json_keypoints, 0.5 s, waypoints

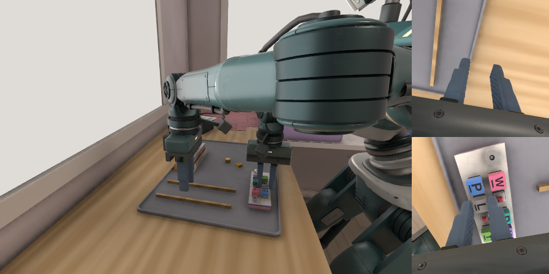R 277 48 52, 0 -1 -100, 99 -12 0, 19. L 474 177 121, 0 0 -100, 12 99 0, 28. Base. Camera 376 629 390, 11 -94 -33, -99 -12 0
{"right": {"points": [276.7, 48.4, 172.2, 257.2, 50.0, 52.1, 296.2, 45.4, 52.2]}, "left": {"points": [474.3, 176.9, 241.2, 476.7, 201.1, 121.3, 471.2, 153.7, 121.1]}, "base": [0.0, 0.0, 0.000]}

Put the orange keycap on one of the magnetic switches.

{"right": {"points": [277.7, 35.0, 182.7, 258.1, 36.1, 62.7, 297.7, 32.8, 62.7]}, "left": {"points": [474.3, 176.9, 241.8, 476.7, 201.2, 121.9, 471.2, 153.7, 121.7]}, "base": [0.1, 0.0, 0.000]}
